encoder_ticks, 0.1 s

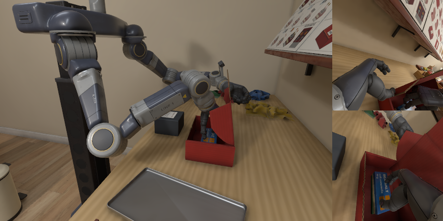R joints 31 43 -54 92 52 -81 -23, 506 -69 62, 1 0 -100, 54 84 0, 51, tips 15 14 125, 24 79 126, 6 81 125, -10 41 66, -21 39 60. L joints 52 56 -77 74 120 -42 8, 596 104 152, -8 -95 -31, -100 8 0, 48, tips 15 -17 124, 24 -79 125, 6 -80 126, -10 -40 66, -21 -39 60. Torso joints 532. Base. Camera 525 -714 378, -27 90 -34, 96 28 -1
2400,2536,1439,3100,2641,1121,1789,51,15,14,125,24,79,126,6,81,125,-10,41,66,-21,39,60,2639,2690,1176,2885,3419,1571,2136,48,15,-17,124,24,-79,125,6,-80,126,-10,-40,66,-21,-39,60,532,0,0,2048

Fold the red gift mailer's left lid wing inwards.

2404,2523,1433,3089,2634,1132,1780,54,15,14,124,24,83,126,6,80,125,-10,40,65,-21,39,60,2675,2674,1137,2953,3391,1603,2167,52,16,-13,124,24,-80,125,6,-80,126,-10,-41,66,-21,-39,60,531,0,0,2048
